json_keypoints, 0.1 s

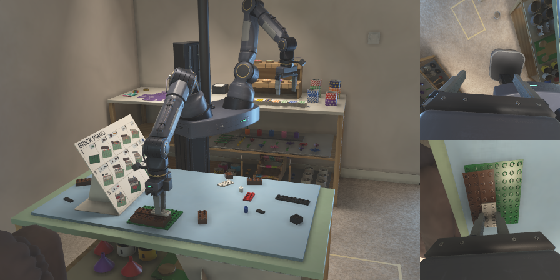R 462 -625 62, 0 -1 -100, -49 87 -1, 25. L 271 266 317, 0 0 -100, 0 -100 0, 110. Base. Camera 1549 -1301 719, -73 61 -31, 65 76 -3
{"right": {"points": [461.6, -623.6, 182.4, 472.7, -644.0, 62.6, 450.7, -605.2, 62.3]}, "left": {"points": [270.7, 266.4, 436.6, 270.6, 201.1, 316.7, 270.6, 331.1, 316.4]}, "base": [0.0, 0.0, 0.000]}

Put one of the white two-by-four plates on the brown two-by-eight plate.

{"right": {"points": [460.7, -623.0, 173.0, 469.2, -638.2, 53.1, 452.7, -609.0, 52.9]}, "left": {"points": [271.5, 265.4, 436.8, 271.1, 200.4, 316.9, 271.1, 330.4, 316.8]}, "base": [0.2, 0.1, 0.000]}
